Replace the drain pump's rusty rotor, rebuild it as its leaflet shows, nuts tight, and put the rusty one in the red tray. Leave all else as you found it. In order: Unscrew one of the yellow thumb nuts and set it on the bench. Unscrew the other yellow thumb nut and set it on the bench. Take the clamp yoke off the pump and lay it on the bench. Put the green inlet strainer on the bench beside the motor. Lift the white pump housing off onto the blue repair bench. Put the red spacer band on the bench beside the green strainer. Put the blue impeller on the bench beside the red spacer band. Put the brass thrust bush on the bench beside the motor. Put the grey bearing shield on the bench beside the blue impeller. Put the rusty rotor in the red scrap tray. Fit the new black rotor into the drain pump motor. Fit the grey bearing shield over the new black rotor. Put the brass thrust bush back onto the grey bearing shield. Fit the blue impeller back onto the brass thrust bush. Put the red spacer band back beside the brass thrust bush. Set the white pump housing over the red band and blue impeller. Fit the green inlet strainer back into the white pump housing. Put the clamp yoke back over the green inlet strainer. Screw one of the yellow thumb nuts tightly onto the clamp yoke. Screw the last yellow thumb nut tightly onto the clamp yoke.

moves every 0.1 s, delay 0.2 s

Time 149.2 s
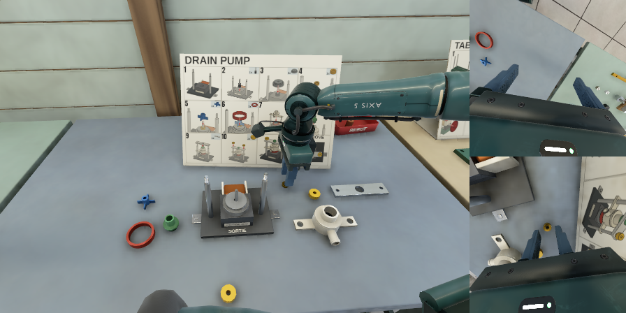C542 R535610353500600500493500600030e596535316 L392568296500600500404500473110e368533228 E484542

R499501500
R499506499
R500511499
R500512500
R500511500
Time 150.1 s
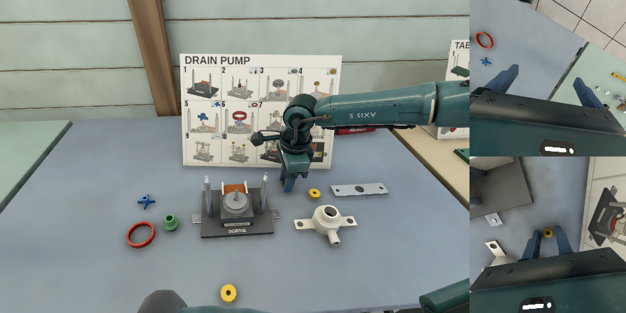C542 R534616353500600500493500600030e596537317 L392568296500600500404500473110e368533228 E484542

hold
hold
hold
hold
hold
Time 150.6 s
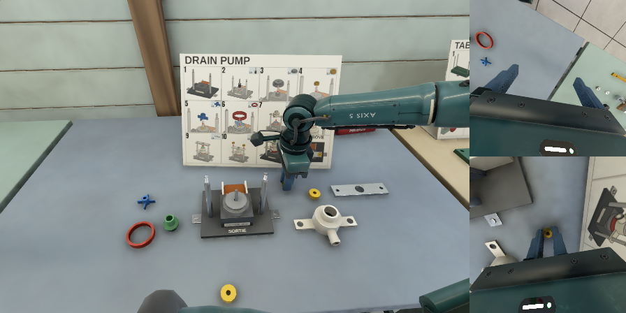C542 R534616353500600500493500600017e596537317 L392568296500600500404500473110e368533228 E484542

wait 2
R498485498
R494469496
R487460491e498480499
R481459486
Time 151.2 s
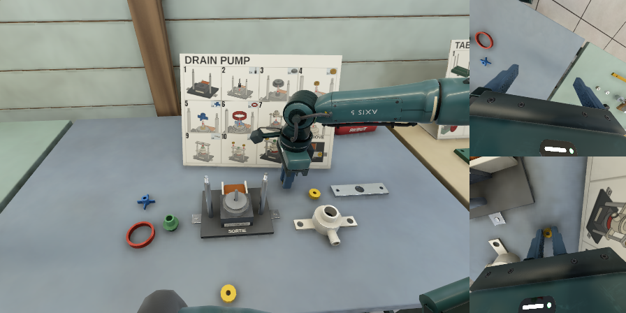C542 R534611352500600500493500600017e596536317 L392568296500600500404500473110e368533228 E484542

R476458482
R473460480
R471464479
R470467478
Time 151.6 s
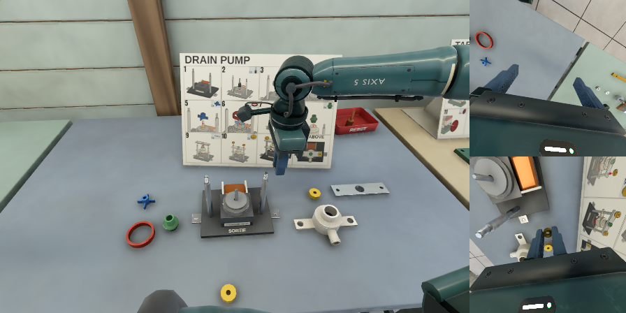C542 R525593346500600501493499600017e594528317 L392567296500600500404500473110e368533229 E484542

R467471476
R465478475
R468495477e475491508
R474511481499500501500e478496507
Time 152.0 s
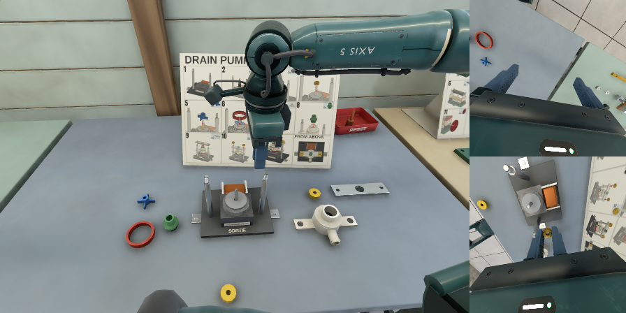C542 R511579336500600501493499600017e586521320 L392567296500600500404500473110e368533229 E484542

R485522488e486505506
R494524495
R499516499
hold
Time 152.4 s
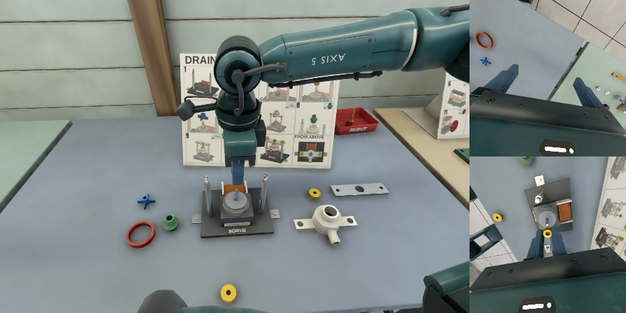C542 R502585329500600500493500600017e576519323 L392568296500600500404500473110e368533229 E484542

hold
hold
R499507500
R499515500
R500518500
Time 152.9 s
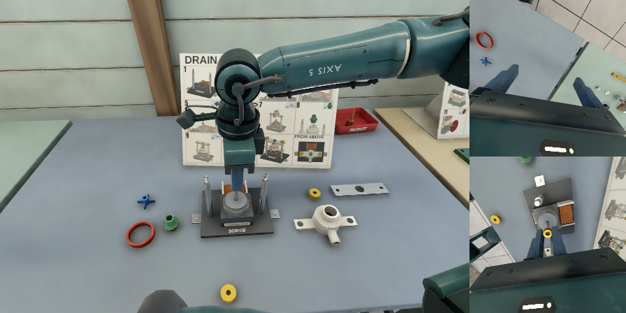C542 R502587329500600500493500600017e576521323 L392567296500600500404500473110e368533228 E484542

R500518500
R500519500
R500519500
R500513500
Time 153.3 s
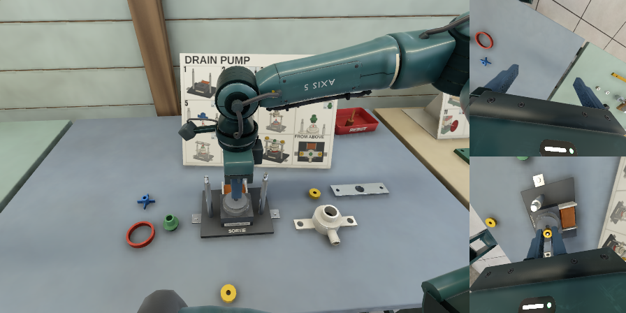C542 R502594329500600500493500600017e575525324 L392567296500600500404500473110e368533229 E484542

hold
hold
hold
R500501500
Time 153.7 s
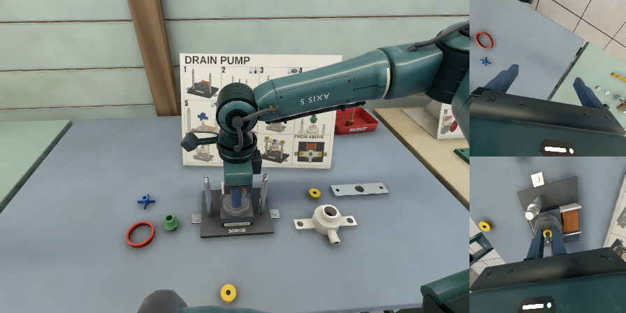C542 R502600329500600500493500600017e574527325 L392567296500600500404500473110e368533229 E484542

R500500500500500500513
hold
hold
hold
R500497500
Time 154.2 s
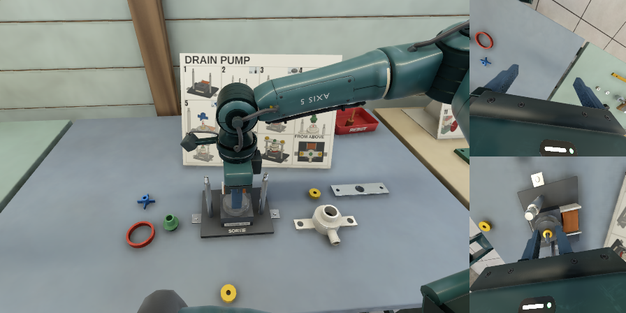C542 R502600329500600500493500600030e574527325 L392567296500600500404500473110e368533228 E484542

R500487500
R500476501
R498468501
R495463501e498480496
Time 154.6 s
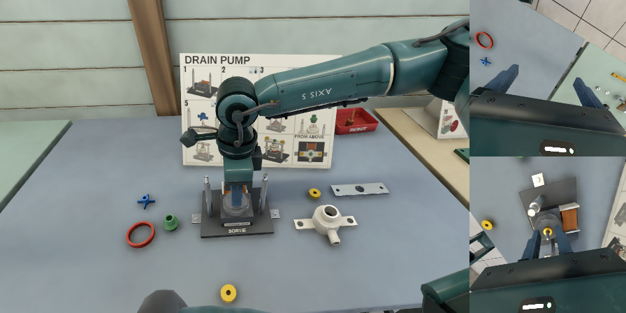C542 R502596329500600500493500600030e575526325 L392567296500600500404500473110e368533228 E484542

R486463503
R475467505
R463481507
R455496508
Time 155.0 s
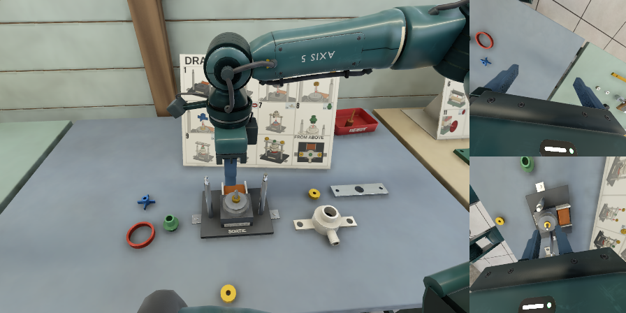C542 R497581330500600500493500600030e573519324 L392568296500600500404500473110e368533229 E484542

R452510509
R454518509
R456524508
R458527508
